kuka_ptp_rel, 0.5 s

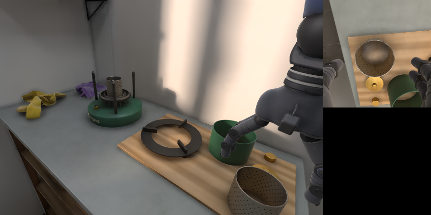R joints 146 54 -136 123 -76 26 71, 606 -384 983, 0 1 -100, 19 98 1, 140, tips 0 -83 177, 15 80 178, -15 80 178. Torso joints 530. Camera 266 -332 1239, 75 48 -45, 56 -82 6

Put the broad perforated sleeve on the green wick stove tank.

PTP_REL {A1 0.05, A2 0.74, A3 -0.36, A4 0.07, A5 -0.28, A6 -0.48, A7 -0.65}
GRIP(140.5)
